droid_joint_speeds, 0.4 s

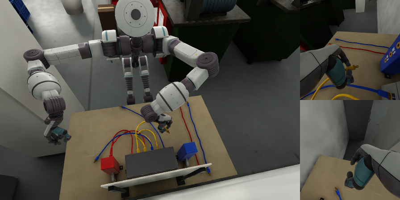R joints 140 81 -106 110 -112 80 -42, 721 -527 205, 51 35 -79, -1 -91 -41, 16, tips 24 32 133, 25 84 135, 9 54 93. L joints 139 23 -119 102 -85 98 25, 712 112 105, 37 6 -93, 55 -82 17, 1, tips 23 -42 132, 27 -71 135, 9 -55 80. Torso joints 389. Base. Camera 1072 -98 1069, -54 13 -83, 19 98 3

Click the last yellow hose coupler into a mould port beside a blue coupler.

[0.00, 0.00, 0.00, 0.00, 0.00, 0.00, 0.00, 0.87, 0.000, 0.000, 0.000, 0.000, 0.000, 0.000, 0.000, 0.000, 0.000, 0.09, 0.07, 0.23, 0.12, -0.21, -0.26, -0.66, 1.00, 0.000, 0.000, 0.000, 0.000, 0.000, 0.000, 0.000, 0.000, 0.000, 0.000, 0.000, 0.000, 0.000]
